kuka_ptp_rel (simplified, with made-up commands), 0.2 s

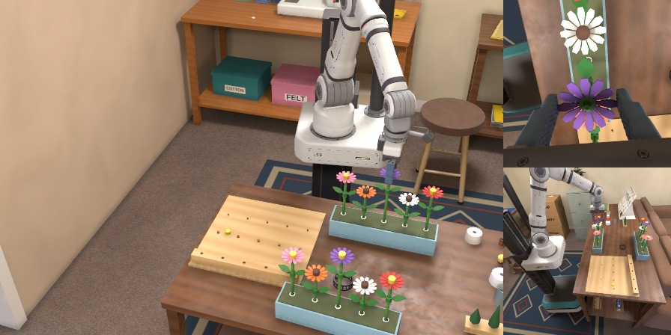R joints -23 17 107 0 57 -58, 499 190 249, -1 0 -100, 99 -16 -1, 58. Torso joints 521. Base. Camera 1943 80 1279, -80 -16 -58, -18 98 -3

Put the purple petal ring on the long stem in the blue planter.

PTP_REL {A1 0.05, A2 -0.09, A3 0.14, A4 0.01, A5 -0.05, A6 -0.05}
GRIP(73.0)
